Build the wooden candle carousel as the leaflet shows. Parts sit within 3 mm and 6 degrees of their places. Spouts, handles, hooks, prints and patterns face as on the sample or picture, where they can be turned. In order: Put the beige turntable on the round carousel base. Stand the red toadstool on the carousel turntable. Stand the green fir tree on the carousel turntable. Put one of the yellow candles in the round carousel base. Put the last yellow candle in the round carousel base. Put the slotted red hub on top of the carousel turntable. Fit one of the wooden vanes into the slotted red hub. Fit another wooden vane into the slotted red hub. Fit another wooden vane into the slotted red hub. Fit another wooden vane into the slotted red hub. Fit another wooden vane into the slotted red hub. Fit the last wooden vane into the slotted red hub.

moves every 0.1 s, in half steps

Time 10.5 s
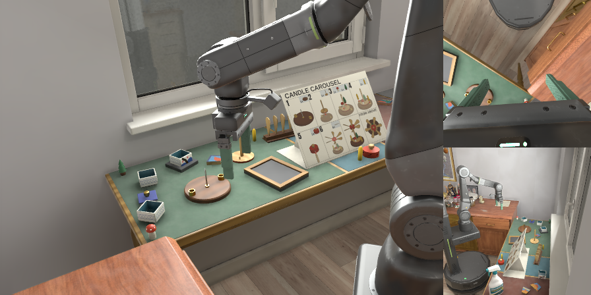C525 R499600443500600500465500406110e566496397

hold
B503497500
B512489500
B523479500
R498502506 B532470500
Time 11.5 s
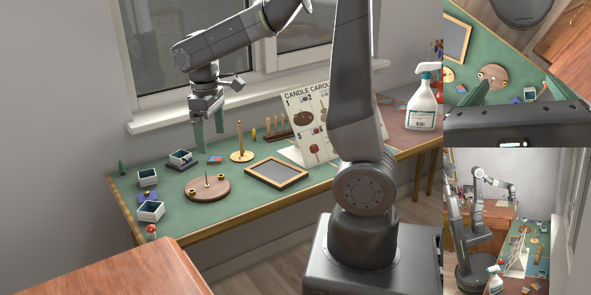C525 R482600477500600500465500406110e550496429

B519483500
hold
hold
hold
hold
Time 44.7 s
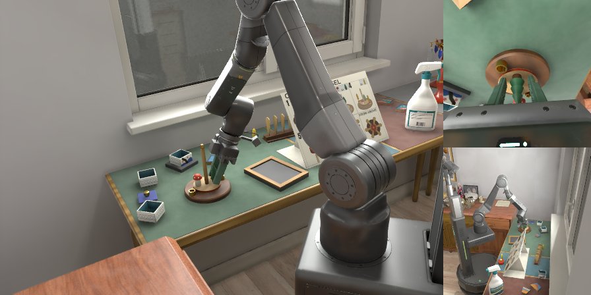C525 R479649513459591490528501404040e521514477

hold
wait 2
R507484501
R516464502
R526442505
R538428507501500498490
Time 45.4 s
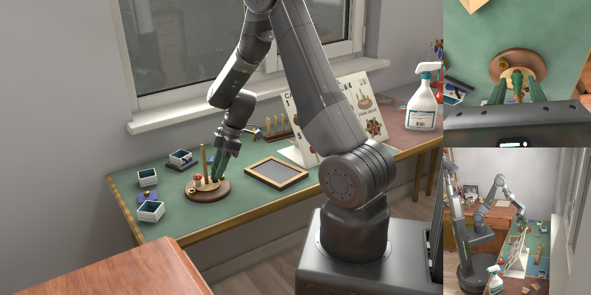C525 R482642514460591490528502404040e526510473

R563440513501498496500
R589462519501496496500
R604484522501494496500
R608496523502494494500
R608502523502494491500
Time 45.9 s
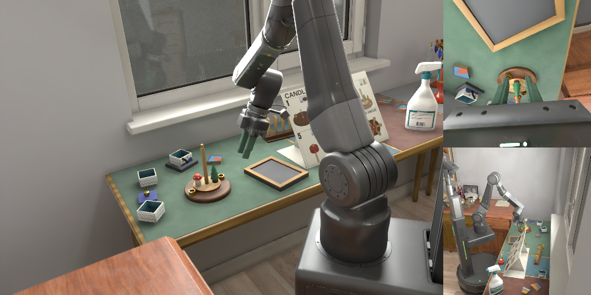C525 R505633520463592489531502405030e540505469

R610502525502494491500
R610500525503494492500
R610500525503494492500
R610502525502492491500
R610502525502492491500
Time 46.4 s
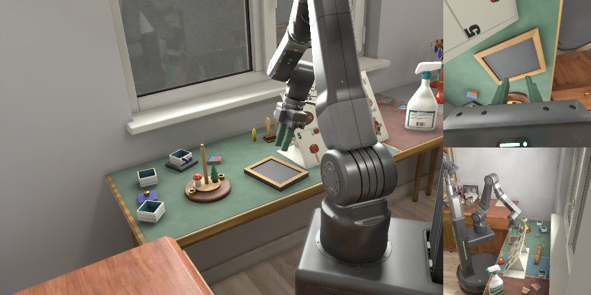C525 R536633527470595489537501407030e551505474

R610502525503494492500
R610502525503494492500
R610502525503494492500
R609500526503494492500
R609500526503494492500
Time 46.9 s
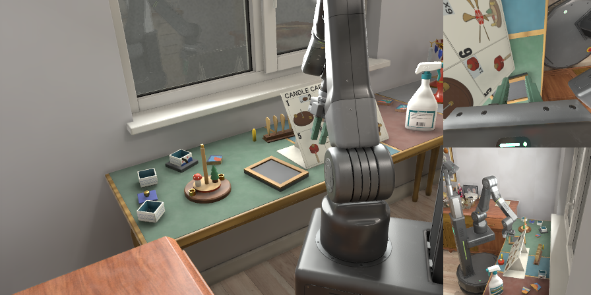C525 R566633534476597490542501409030e562507479

R610502527503494492500
R610502525503492492500
R607502525503492492500
R598508523503494492500
R585516521503496492500
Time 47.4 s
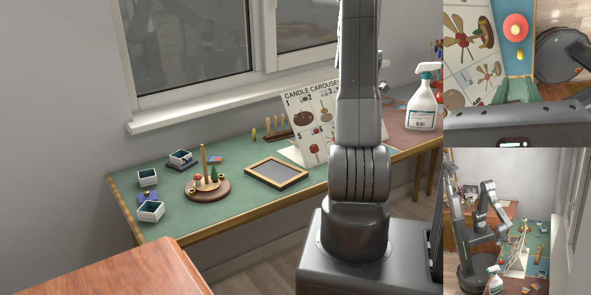C525 R595634541483598492548501412030e574512486

R548526510
R513532500
R497526498
R496514499
hold
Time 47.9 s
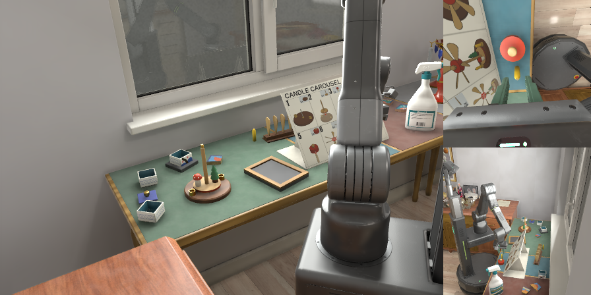C525 R601640542485599492549501413030e578516491

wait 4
R497498498
hold
hold
R498500499
hold
R498502499
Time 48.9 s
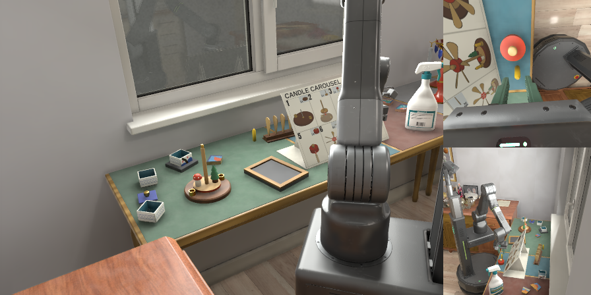C525 R601641542485599492549501413030e578516490

R497510498
R495520496500498500500
R492534494
R492542494
R494536495
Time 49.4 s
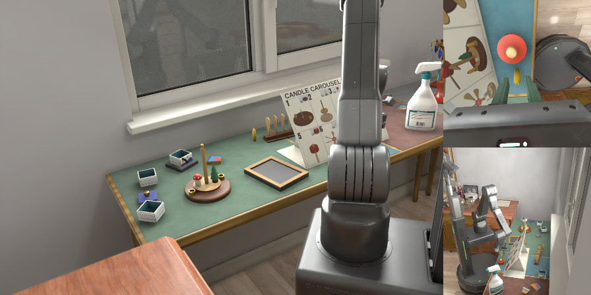C525 R600648541485599492549500413030e578519494

R495522496
R495512496
R497506498
hold
hold
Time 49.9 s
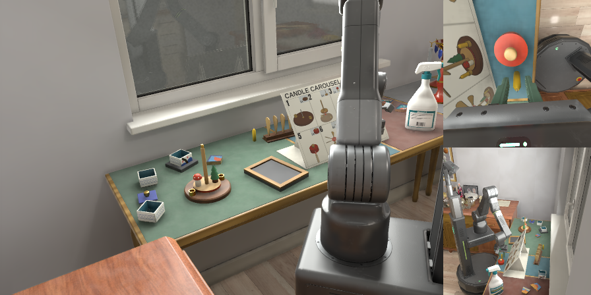C525 R599652541485599492549500413030e578520496

R498498499498500499470
hold
hold
hold
hold
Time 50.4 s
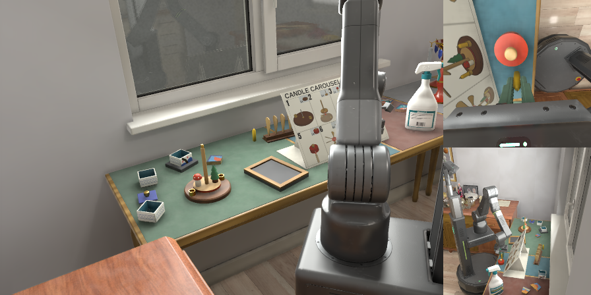C525 R599651541485599491549500413012e578520497

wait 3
R502484501
R499466502
R480448497502498501500
R458440493500496500500
R433438489500496500500
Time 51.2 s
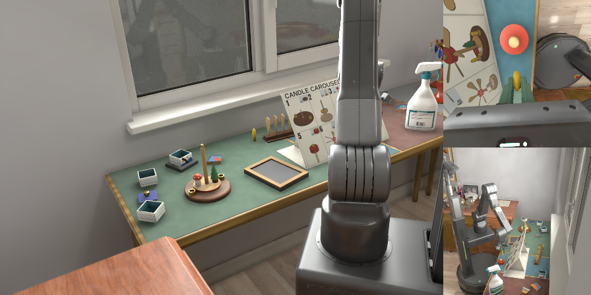C525 R595641540485599491551500414013e574515490

R414444484500494500500
R403454481500494500500
R399464483500494500500
R398476482499494502500
R395486479499494502500
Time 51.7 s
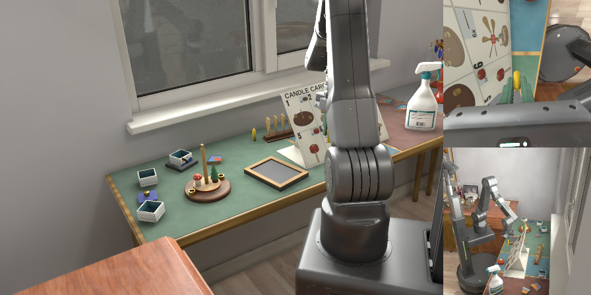C525 R572631536487599491555500416013e561506478

R393494481
R393498481500496503500
R393500481500494503500
R393500481500494500500
R393500481500494500500
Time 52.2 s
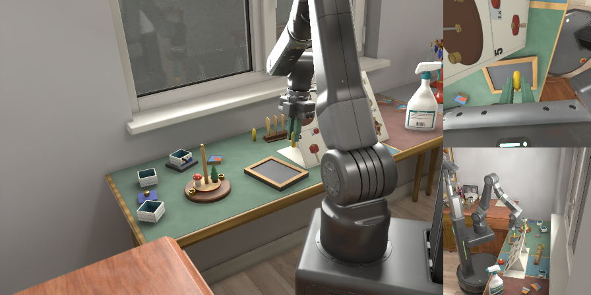C525 R540630531487599490559500419013e549505472

R393498481500494503500
R393498481500494503500
R395500479500494500500
R395500479500494500500
R393498481
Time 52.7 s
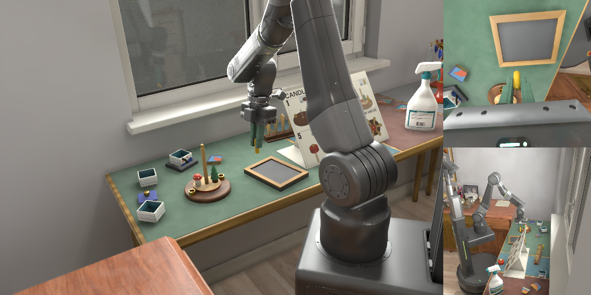C525 R511630526488599489564499423013e537506469

R395498482500496503500
R398502482500494503500
R412514483499494502500
R430528486500496500500
R461536492
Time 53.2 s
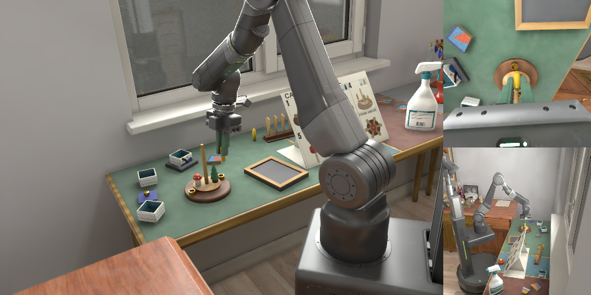C525 R485633521488599488567499426013e524510470

R488534496
R501522498500500503500
R503510500
R501502498
hold
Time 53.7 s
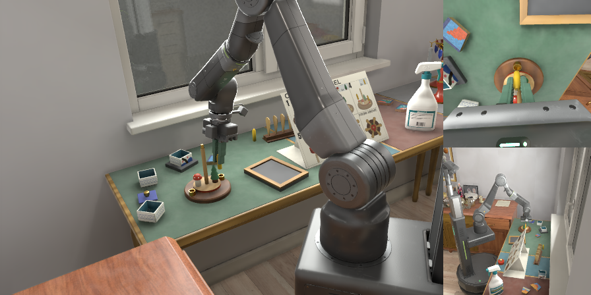C525 R483639521487598488567500426013e521512472

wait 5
R504498498
hold
hold
hold
R501510498
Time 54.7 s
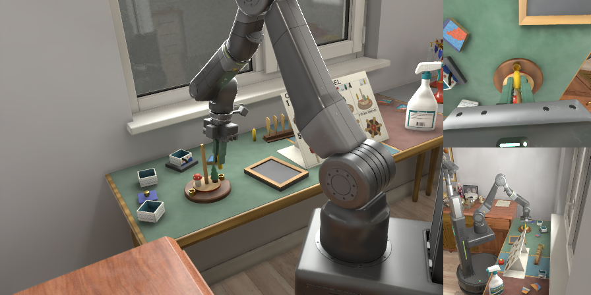C525 R484639521487598488567500426013e521512472

R501520498
R501522498
R501520498
R501516498
R501510498
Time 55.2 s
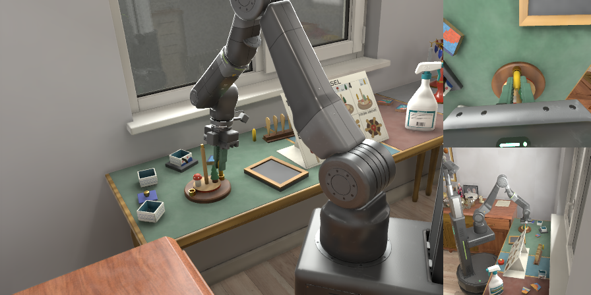C525 R484645521487598488567500426013e518515475

R501506498
R500504497
hold
R501500498
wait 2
R501506498
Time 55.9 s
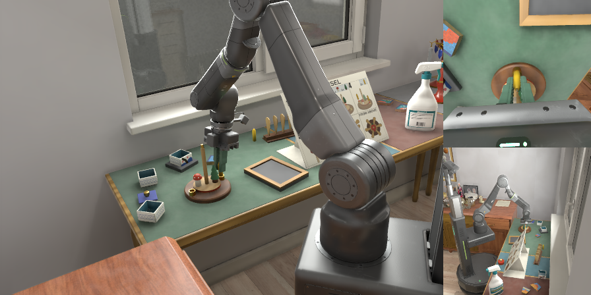C525 R484645521487598488567500426013e518515476

R501514498
R501518498
R501518498
R501514498
hold
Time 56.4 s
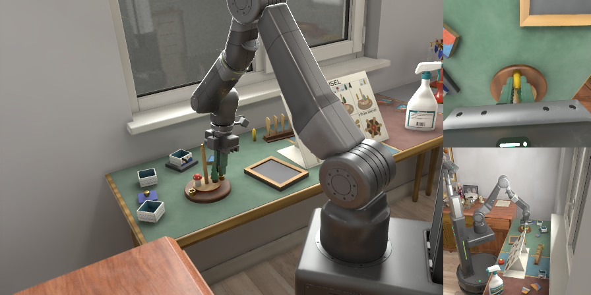C525 R484648521487598488567500426013e517516477

R501514498
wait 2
R501508498
R501504498500500500514
R501502498
R501500498
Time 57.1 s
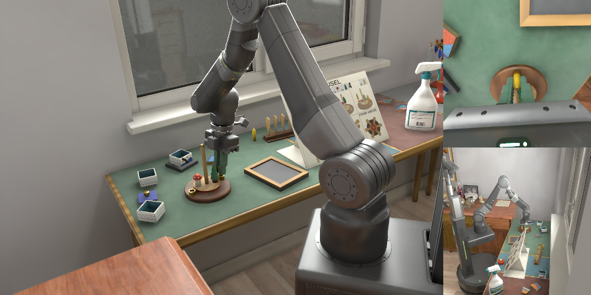C525 R484648521487598488568500426020e517516477

hold
hold
hold
R503482500
R505464504501502498503
R508448516501508498500
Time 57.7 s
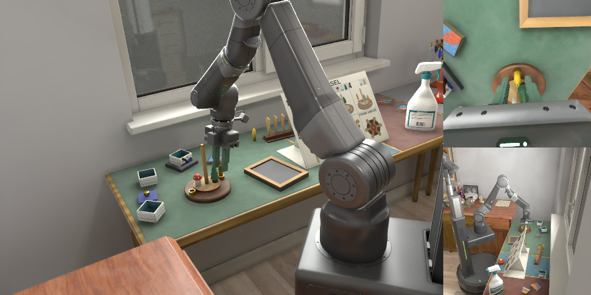C525 R484645521487598489567500426030e518515475

R510446530500514500500
R507462546501524498500
R506484558500534497500
R504492564500538497500
R505492565502538497500
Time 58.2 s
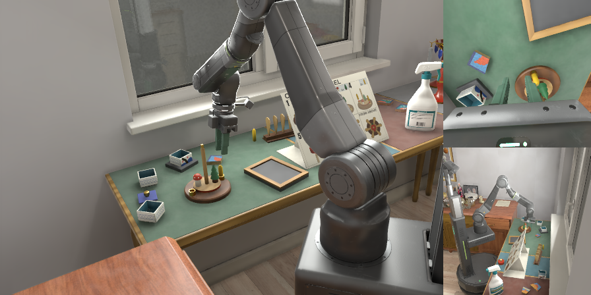C525 R486636537486599493543499410030e522515478

R504492564502538497500
R505494562502538497500
R507494563502538497500
R508492562501538498500
R513492561503536500500
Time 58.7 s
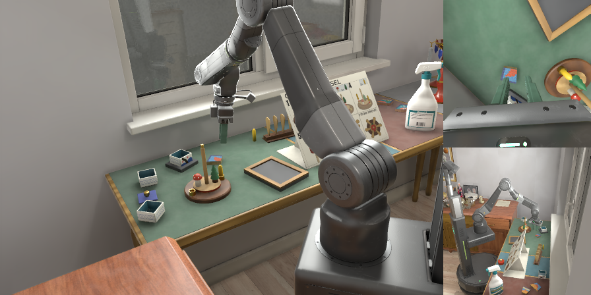C525 R487635553487599498512499401030e522519486

R517492556503536500500
R521492554503538500500
R527492554503538500500
R532492553503538500500
R535490550502538501500
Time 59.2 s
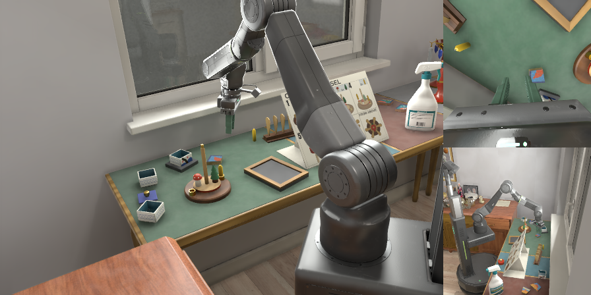C525 R494633570488599505473501404030e524523492

R540492546502538501500
R544492544502538501500
R546492546503538502500
R547490544503538502500
R547490544503536502500
